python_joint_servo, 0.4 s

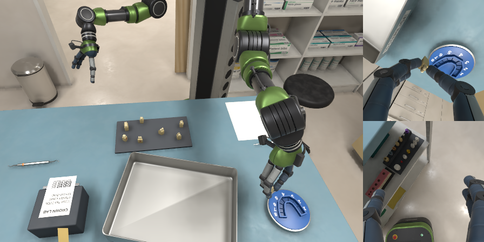R joints 12 2 97 46 -82 69, 581 -230 41, 49 0 -87, -2 -100 -1, 126, tips 0 -75 146, 12 74 147, -12 74 147. L joints 42 35 67 -30 -100 -60, 527 682 113, 32 20 -93, -91 34 -25, 16, tips 0 13 146, 12 -11 147, -12 -29 147. Torso joints 711. Base. Camera 923 680 703, -50 -44 -75, -69 73 3
right.servo_j([0.207, 0.040, 1.687, 0.802, -1.428, 1.202])
right.gripper.move(0.126)
right.move_thumb(0.000, -0.075, 0.146)
right.move_index(0.012, 0.074, 0.147)
right.move_middle(-0.012, 0.074, 0.147)
left.servo_j([0.732, 0.604, 1.175, -0.529, -1.754, -1.049])
left.gripper.move(0.016)
left.move_thumb(0.000, 0.013, 0.146)
left.move_index(0.012, -0.011, 0.147)
left.move_middle(-0.012, -0.029, 0.147)
torso.move(0.711)
base.move(0.000, 0.000, 0.000)

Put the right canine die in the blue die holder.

left.servo_j([0.776, 0.637, 1.090, -0.586, -1.591, -1.377])
left.gripper.move(0.001)
left.move_thumb(0.000, 0.008, 0.144)
left.move_index(0.012, -0.004, 0.144)
